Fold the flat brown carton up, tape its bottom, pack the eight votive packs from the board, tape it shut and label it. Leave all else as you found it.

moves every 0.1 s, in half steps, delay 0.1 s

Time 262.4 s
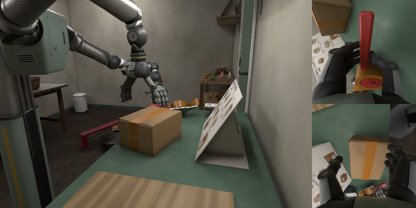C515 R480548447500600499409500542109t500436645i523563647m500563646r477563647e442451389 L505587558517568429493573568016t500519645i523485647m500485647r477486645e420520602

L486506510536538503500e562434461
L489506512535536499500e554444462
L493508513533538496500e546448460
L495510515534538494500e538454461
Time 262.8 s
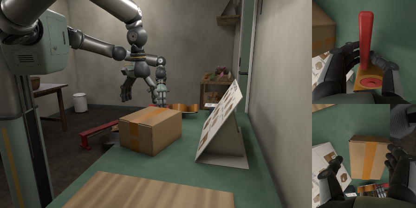C515 R480548447500600499409500542109t500436645i523563647m500563646r477563647e442451389 L503589561499584447514553584016t500519645i523485647m500485647r477486645e432506597

L497510518534536490500e528466473
L499512516533536488500e521472477
L501516515533536486500
R498498500 L508514514534534484500
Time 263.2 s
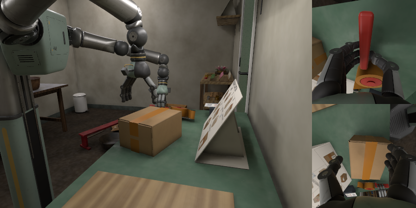C515 R480548447500600499409500542109t500436645i523563647m500563646r477563647e442451389 L503593565493595471541529586016t500519645i523485647m500485647r477486645e438498592

L511516514534530482500
L514514511532528480500
L507510505521516486500
Lt500475488i500514495r500511496
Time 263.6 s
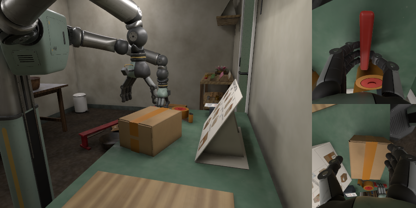C515 R480548447500600499409500542109t500436645i523563647m500563646r477563647e442451389 L506597568502600495562502579016t500519645i523485647m500486646r477487645e439496591

hold
hold
L496496501502502500500
L496498501t500480492i500510497m500511496r500508498
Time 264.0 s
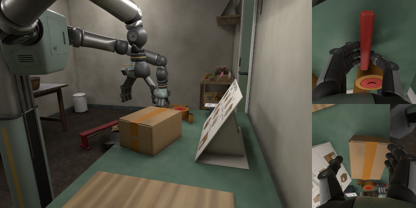C515 R480548447500600499409500542109t500436645i523563647m500563646r477563647e442451389 L506597568504600496562501578016t500520645i523485647m500486646r477487645e439496591

L498498500t500493498i500504499m500504499r500503499
Lt500501500i500500499m500499500r500499500
Li500499500
Lm500499500r500499500
